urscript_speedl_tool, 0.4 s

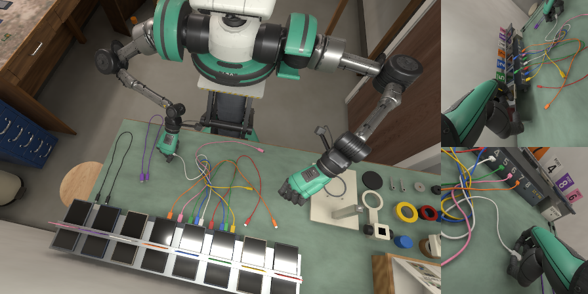R -214 913 382, -9 100 0, -34 -3 -94, 3, tips 18 33 106, 19 58 108, 7 45 62, -10 43 55, -22 42 51. L 226 678 147, 8 93 -36, 97 0 23, 14, tips 17 -26 106, 17 -68 108, 6 -44 75, -10 -40 66, -21 -39 60. Base. Camera 909, 0 91 42, 100 0 0

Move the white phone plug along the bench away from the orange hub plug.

speedl(in_tool([-0.001, 0.000, -0.014, 0.00, 0.00, 0.00]), a=5) # right
rq_move(219) # right
set_thumb([0.000, -0.017, 0.001]) # right
set_index([-0.002, 0.020, 0.000]) # right
set_middle([0.000, -0.003, 0.009]) # right
set_ring([0.001, -0.001, 0.004]) # right
set_little([-0.001, -0.002, 0.003]) # right
speedl(in_tool([0.000, 0.000, 0.000, 0.00, 0.00, 0.00]), a=5) # left
rq_move(215) # left
set_thumb([0.000, 0.000, 0.000]) # left
set_index([0.000, 0.000, 0.000]) # left
set_middle([0.000, 0.000, 0.000]) # left
set_ring([0.000, 0.000, 0.000]) # left
set_little([0.000, 0.000, 0.000]) # left
set_base([0.000, 0.000, 0.000])
